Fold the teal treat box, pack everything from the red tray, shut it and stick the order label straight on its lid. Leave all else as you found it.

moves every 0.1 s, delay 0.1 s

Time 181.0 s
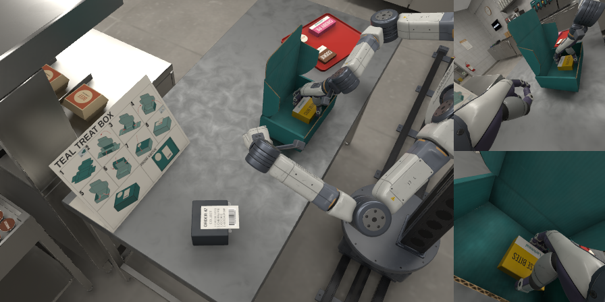C554 R579784508500600500417500556080t515496624i521592626m504591626r488591622l472592608e649730562 L533751435514597520519517403000t533422594i529390621m506460564r490463559l478462554e597736372

Rt500498500r500508500l500507497
hold
hold
R500499500
R500492500
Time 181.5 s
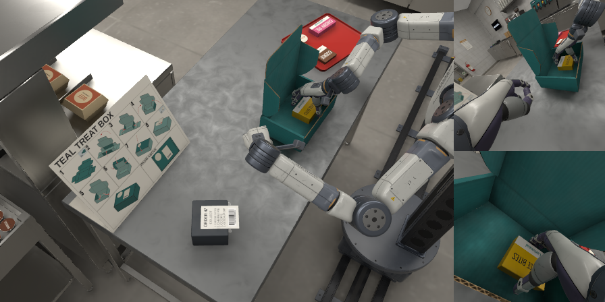C554 R579784508500600500417500556094t515492624i521602626m504602626r488602622l472602604e649730562 L533751435514597520519517403000t533422594i529390621m506460564r490463559l478462554e597736372

R500483500
R500470500
R500461500
R502462499e494480503
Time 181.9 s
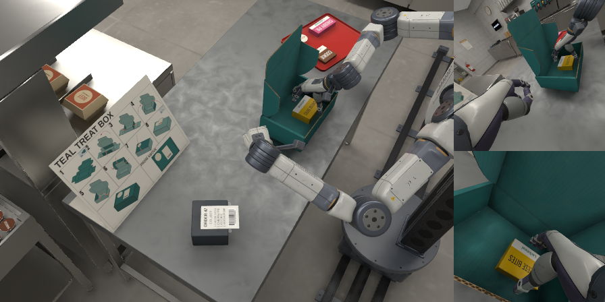C554 R579777508500600500417500556095t515492624i521602626m504602626r488602622l472601604e648728563 L533751435514597520519517403000t533422594i529390621m506460564r490463559l478462554e597736372

R506469496
R514476490
R522484485
R526488485e497493499
